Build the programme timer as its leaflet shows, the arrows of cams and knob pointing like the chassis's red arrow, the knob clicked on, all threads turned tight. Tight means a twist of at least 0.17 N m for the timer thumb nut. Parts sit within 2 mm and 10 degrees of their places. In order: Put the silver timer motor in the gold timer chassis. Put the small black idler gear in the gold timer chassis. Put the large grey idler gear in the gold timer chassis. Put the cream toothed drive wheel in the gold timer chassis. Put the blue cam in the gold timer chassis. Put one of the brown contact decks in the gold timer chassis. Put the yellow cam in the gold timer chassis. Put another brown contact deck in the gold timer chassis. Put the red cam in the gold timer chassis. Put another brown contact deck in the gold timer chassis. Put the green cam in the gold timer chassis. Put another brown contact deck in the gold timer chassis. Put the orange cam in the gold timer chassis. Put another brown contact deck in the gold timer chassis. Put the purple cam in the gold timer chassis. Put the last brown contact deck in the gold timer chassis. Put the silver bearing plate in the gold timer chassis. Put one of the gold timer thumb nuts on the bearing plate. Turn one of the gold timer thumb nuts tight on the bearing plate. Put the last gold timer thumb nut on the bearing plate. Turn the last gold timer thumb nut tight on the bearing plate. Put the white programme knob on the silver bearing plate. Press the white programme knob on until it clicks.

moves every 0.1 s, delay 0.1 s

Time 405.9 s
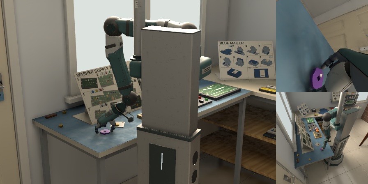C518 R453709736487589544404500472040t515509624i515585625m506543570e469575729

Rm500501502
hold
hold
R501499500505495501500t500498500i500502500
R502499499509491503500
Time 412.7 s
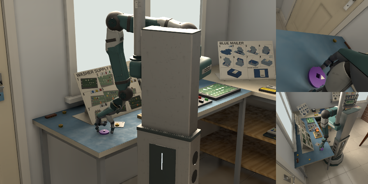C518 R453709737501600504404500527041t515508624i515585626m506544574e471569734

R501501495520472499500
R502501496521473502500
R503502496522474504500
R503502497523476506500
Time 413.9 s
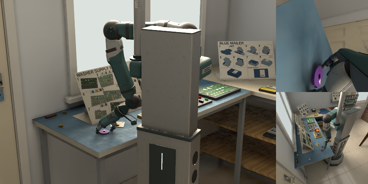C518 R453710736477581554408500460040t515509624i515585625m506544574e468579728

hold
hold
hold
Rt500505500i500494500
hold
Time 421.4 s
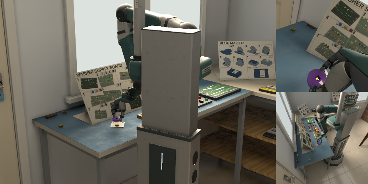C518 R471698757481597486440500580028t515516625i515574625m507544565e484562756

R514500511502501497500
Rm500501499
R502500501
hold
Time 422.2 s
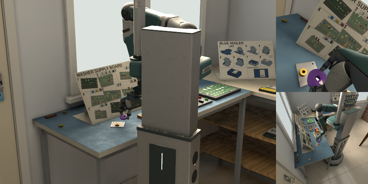C518 R478698763486598490442500581028t515516625i515574625m506545563e488561762

R500477500e500477500
R500472500e501472499
R500474500e501474499
R500478500e500479500
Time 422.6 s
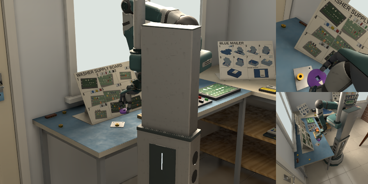C518 R478688763486598490442500581028t515516625i515574625m506545563e489551762

R500479500e500480500
R500478500e500479500
R500479500e500480500
R500480500e500480500
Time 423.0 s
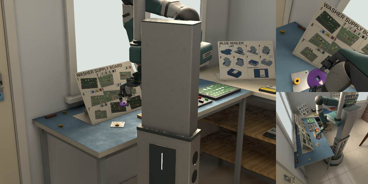C518 R478679763486598490442500581028t515516625i515574625m506545563e489542762

R500481500e500481500
R500484500e499484500
R500489500e498490501
hold
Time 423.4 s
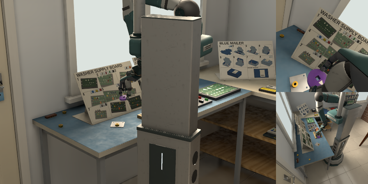C518 R478670763486598490441500581028t515516625i515574625m506545563e488533762

hold
hold
hold
R501499499
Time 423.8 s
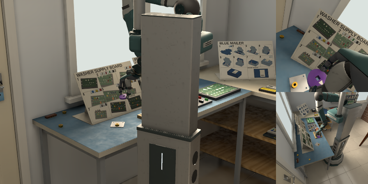C518 R478670763486598490441500581028t515516625i515574625m506545563e488533762

B502500500
B511500500
B521500500
B522500500
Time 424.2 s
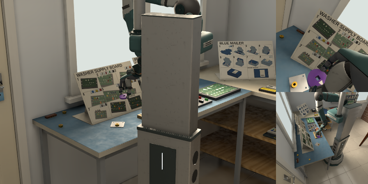C518 R479670764486599490441500581028t515516625i515574625m506545563e489533763

B512500500
hold
hold
hold
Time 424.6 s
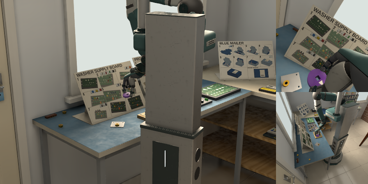C518 R482670770486598489442500581028t515516625i515574625m506545563e492533768

hold
hold
hold
hold
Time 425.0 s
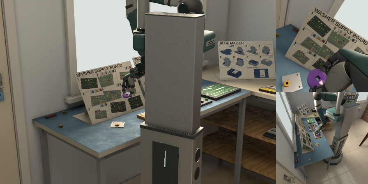C518 R482670769486598489441500581028t515516625i515574625m506545563e492533768

hold
hold
R499500511500503501500
R498500523499507501500
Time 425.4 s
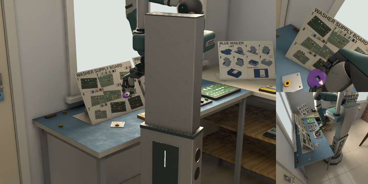C518 R482670769486598490441500581028t515516625i515574625m506545563e492533768

R507499537498514503500
R519499545498519504500
R533499546498523505500
R544499542498525506500
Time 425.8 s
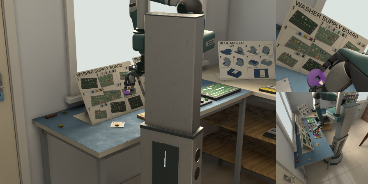C518 R485670783480598490457500590028t515516625i515574625m506545563e500532776

R551498537499525506500
R555499533499525505500
R559499526500525506500
R560499517501524506500
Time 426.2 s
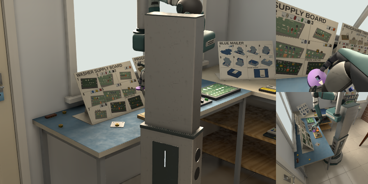C518 R503669799470595497492501600028t515516625i515574625m506545563e517533788

R556499499501521505500
R548500484501516503500
R535500479500511502500
R522500483500507501500
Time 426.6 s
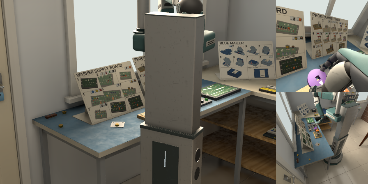C518 R525669800463593508522501597028t515516625i515574625m506545563e535537795

R512500490
hold
R501500499500500500500
hold
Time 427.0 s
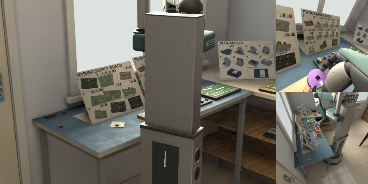C518 R531668796463592510529501596028t515516625i515574625m506545563e539540797

R500501500
R501505500
R501510500
R500510499
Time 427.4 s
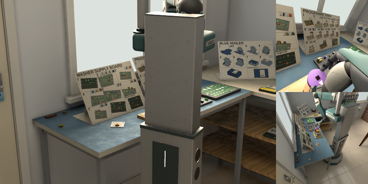C518 R531670795463592510529501596028t515516625i515574625m506545563e539541797

R500508500
hold
hold
R500500500
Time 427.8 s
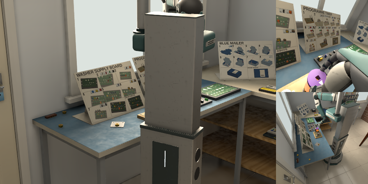C518 R531673795463592510529501596028t515516625i515574625m506545563e539545797

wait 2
R500501500501499500500
R500503500501499499500
R500504500
R500504499
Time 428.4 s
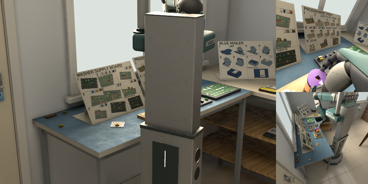C518 R531674795463592511528500596028t515516625i515574625m506545563e539546797

R500503499
hold
hold
hold
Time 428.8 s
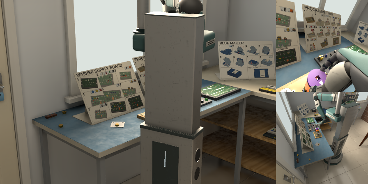C518 R531675795464592511528500596028t515516625i515574625m506545563e539547797

R501502500
R501505500
R500509500
R500511500
R500512500499500500500
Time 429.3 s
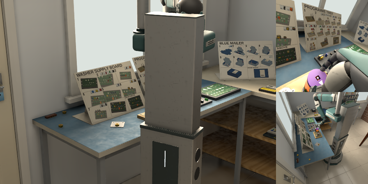C518 R531677795464593511528500596028t515516625i515574625m506545563e539549797

R500511500
R500510500
R501509500t502511498i500491499
hold
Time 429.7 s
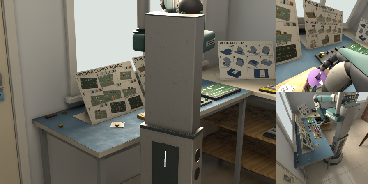C518 R531682795464593510528501596028t515516625i515574625m506545563e539554797

hold
R500500500
hold
Rt500507499i501493499
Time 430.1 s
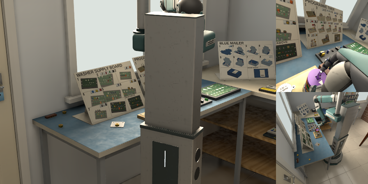C518 R531683795464593510528501596028t517517624i514574625m506545563e539555797

Rt500502500i501497500
Rt500499500i500501500
Rt500497500i500503500
Rt500495500i499505500
Rt499495500i500507500m500499505
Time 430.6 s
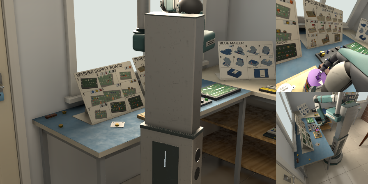C518 R531683795464593510528501596031t517514624i514577626m506545563e539555797

Rt499498500i501504500m500498507
Rt499500500m500499509
R500499500t499501500
R500491500t499501500m500501504
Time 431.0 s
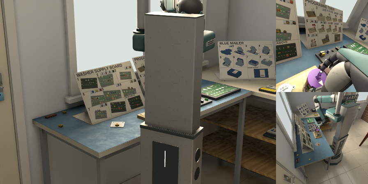C518 R531683795464593510528501596036t516511624i515581626m507543571e539555797

R500483500
R501479500
R503477501500501501500m500500501
R509475505501505502500
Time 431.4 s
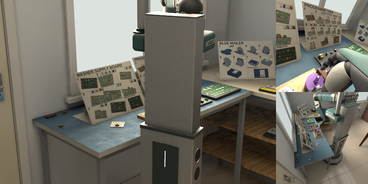C518 R532676795464593510528500596036t515512624i515581626m506544573e539549797

R518476509501510503500
R533484514502516505500
R546494518504522506500
R555500518505525507500
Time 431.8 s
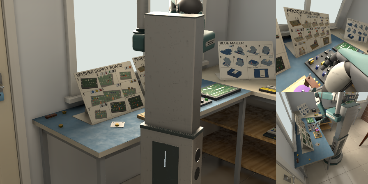C518 R542668800461590519545500589036t515512624i515581626m506544574e548540798

R558501516505525507500
R556502511505523506500
R552502507505521505500
R541501503504516503500
